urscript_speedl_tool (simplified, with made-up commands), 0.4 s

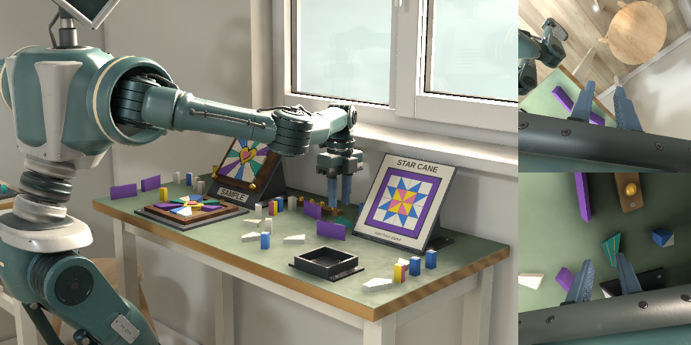R 187 511 1720, -1 100 -1, 80 1 60, 32. L -494 417 2097, 0 100 -1, 18 1 98, 28. Base. Camera 572, 0 25 97, 100 2 0

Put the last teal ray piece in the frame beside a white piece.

right: speedl(in_tool([-0.021, 0.017, 0.022, 0.00, 0.00, 0.11]), a=5)
right: rq_move(181)
left: speedl(in_tool([0.000, 0.000, 0.000, 0.00, 0.00, 0.00]), a=5)
left: rq_move(191)
set_base([0.000, 0.000, 0.000])
